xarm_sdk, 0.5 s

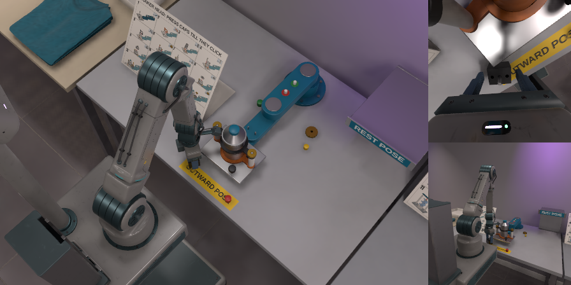R 376 61 40, -1 -1 -100, -53 -85 1, 72. Base. Camera -85 -522 1555, 32 33 -89, 68 -73 -3
arm.set_servo_cartesian([376.3, 61.5, 39.7, 179.3, 0.2, -32.2])
arm.set_gripper_position(555)
base.move(0.0, 0.0, 0.0)

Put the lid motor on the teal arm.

arm.set_servo_cartesian([376.1, 61.3, 39.4, 179.5, -0.1, -32.2])
arm.set_gripper_position(305)
base.move(0.1, 0.0, 0.0)
